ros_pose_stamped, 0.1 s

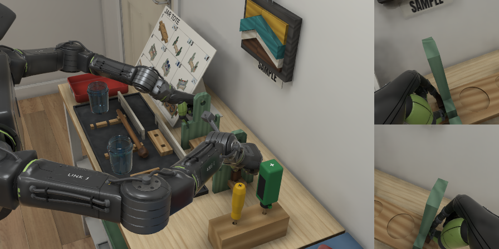R 640 -119 85, 1 37 -93, 99 10 5, 0, tips 16 40 123, 16 56 125, 7 43 74, -10 40 66, -21 39 60. L 612 132 65, 23 -35 -91, -97 -15 -18, 10, tips 17 -30 123, 15 -66 125, 6 -44 63, -10 -43 56, -22 -42 51. Base. Camera 167 -993 916, 28 77 -57, 94 -33 2
right_pose: {position: {x: 0.6403, y: -0.1186, z: 0.0855}, orientation: {x: -0.655, y: -0.732, z: -0.145, w: 0.122}}
right_gripper: {position: 0.0000}
right_thumb: {thumb_x: 0.0159, thumb_y: 0.0397, thumb_z: 0.1233}
right_index: {index_x: 0.0160, index_y: 0.0562, index_z: 0.1252}
right_middle: {middle_x: 0.0066, middle_y: 0.0431, middle_z: 0.0742}
right_ring: {ring_x: -0.0099, ring_y: 0.0405, ring_z: 0.0661}
right_little: {little_x: -0.0214, little_y: 0.0392, little_z: 0.0598}
left_pose: {position: {x: 0.6116, y: 0.1325, z: 0.0653}, orientation: {x: 0.730, y: -0.649, z: 0.205, w: 0.057}}
left_gripper: {position: 0.0103}
left_thumb: {thumb_x: 0.0167, thumb_y: -0.0301, thumb_z: 0.1234}
left_index: {index_x: 0.0150, index_y: -0.0664, index_z: 0.1253}
left_middle: {middle_x: 0.0064, middle_y: -0.0445, middle_z: 0.0628}
left_ring: {ring_x: -0.0099, ring_y: -0.0429, ring_z: 0.0561}
left_little: {little_x: -0.0219, little_y: -0.0420, little_z: 0.0508}
base: {forward: 0.0000, left: 0.0000, turn_left: 0.000}

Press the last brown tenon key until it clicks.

right_pose: {position: {x: 0.6390, y: -0.1180, z: 0.0794}, orientation: {x: -0.655, y: -0.732, z: -0.143, w: 0.123}}
right_thumb: {thumb_x: 0.0149, thumb_y: 0.0367, thumb_z: 0.1243}
right_index: {index_x: 0.0160, index_y: 0.0572, index_z: 0.1252}
right_middle: {middle_x: 0.0056, middle_y: 0.0431, middle_z: 0.0742}
right_ring: {ring_x: -0.0099, ring_y: 0.0395, ring_z: 0.0661}
right_little: {little_x: -0.0204, little_y: 0.0392, little_z: 0.0598}
left_pose: {position: {x: 0.6113, y: 0.1343, z: 0.0562}, orientation: {x: 0.733, y: -0.648, z: 0.200, w: 0.057}}
left_gripper: {position: 0.0000}
left_thumb: {thumb_x: 0.0171, thumb_y: -0.0581, thumb_z: 0.1124}
left_index: {index_x: 0.0200, index_y: -0.0354, index_z: 0.1128}
left_middle: {middle_x: 0.0063, middle_y: -0.0446, middle_z: 0.0627}
left_ring: {ring_x: -0.0102, ring_y: -0.0424, ring_z: 0.0560}
left_little: {little_x: -0.0216, little_y: -0.0420, little_z: 0.0507}
